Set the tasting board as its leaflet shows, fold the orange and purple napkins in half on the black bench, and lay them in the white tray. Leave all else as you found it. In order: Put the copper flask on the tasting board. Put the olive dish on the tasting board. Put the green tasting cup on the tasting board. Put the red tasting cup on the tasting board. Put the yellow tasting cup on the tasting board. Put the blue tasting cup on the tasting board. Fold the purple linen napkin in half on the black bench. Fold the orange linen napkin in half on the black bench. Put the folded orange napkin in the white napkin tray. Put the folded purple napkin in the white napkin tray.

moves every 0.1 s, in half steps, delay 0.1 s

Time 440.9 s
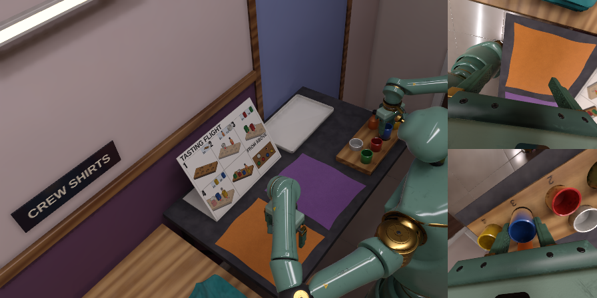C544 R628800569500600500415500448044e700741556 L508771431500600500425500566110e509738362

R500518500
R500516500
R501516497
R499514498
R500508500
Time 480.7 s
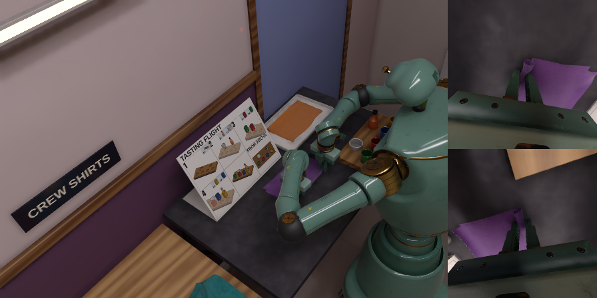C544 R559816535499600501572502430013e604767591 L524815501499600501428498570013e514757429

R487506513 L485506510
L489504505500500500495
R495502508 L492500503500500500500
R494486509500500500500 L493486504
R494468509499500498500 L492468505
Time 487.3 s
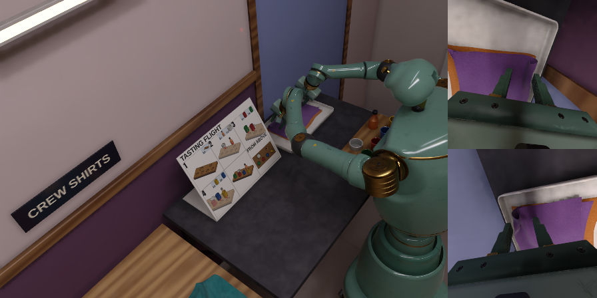C544 R548808642467590528568543441040e638760620 L515807605467590529432457559040e535759517

R507434493499500498500 L506436494499500498500
R515418486497500495500 L515418486495500496500
R533422467490500488500 L534422468488500489500
R556438450483500480500 L557440452483500480500
R570450438479500475500 L570452438480500477500
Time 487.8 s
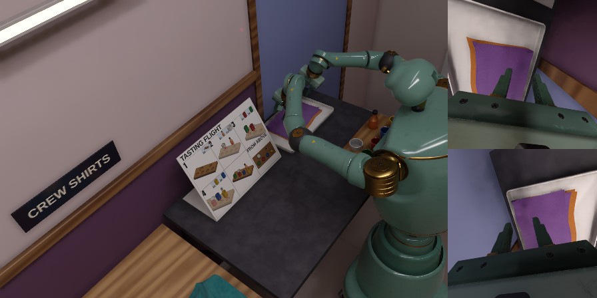C544 R553791637473593524570536439040e639751622 L521790601473593524430464562040e533751516

R574456434477500475500 L574458434477500475500
R575458432477500475500 L575460432475500473500e486458490
R575460435477500475500 L574462434477500475500
R562466446480500477500 L561468444479500478500
R545476459486500483500 L545478459483498485500
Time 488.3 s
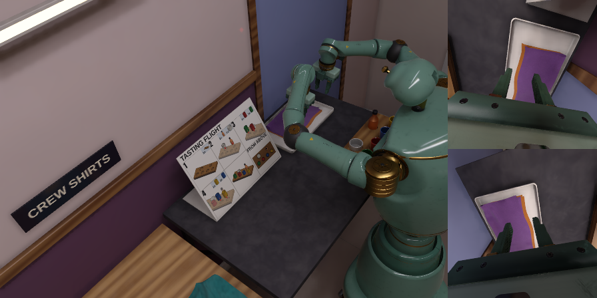C544 R570780622491599507575511435040e646740624 L538780586492599508425489566040e528743512

R525488477491500489500 L525488477489498490500
L511496491
hold
R501498497 L502498499
hold
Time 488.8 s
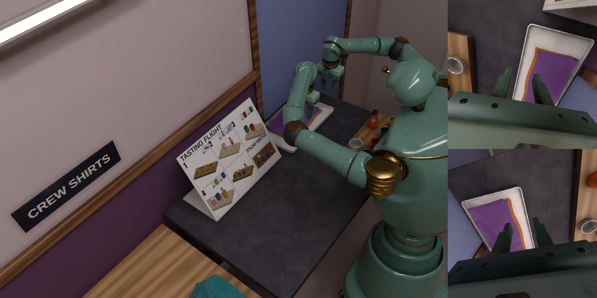C544 R576777617500600500575500434040e647737625 L544777580500600500424500565040e528739512

hold
hold
R500500500
hold
hold
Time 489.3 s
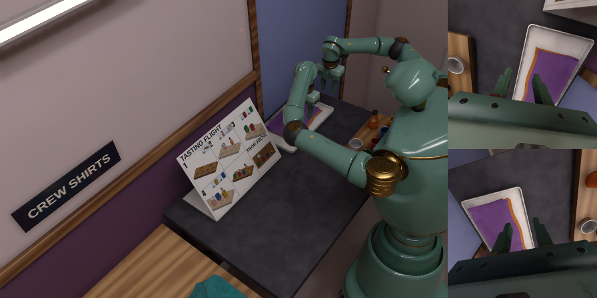C544 R576777617500600500575500434040e647737625 L544777580500600500424500565040e528738512

hold
hold
hold
hold
hold
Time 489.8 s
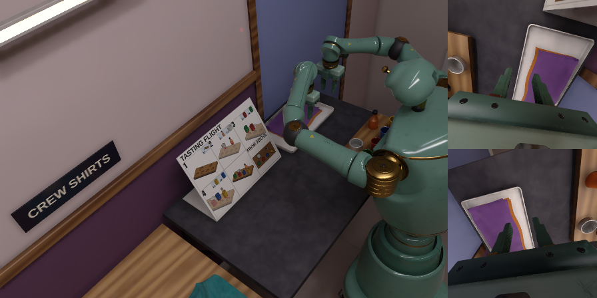C544 R576777617500600500575500434040e647737625 L544777580500600500424500565040e528738512

done
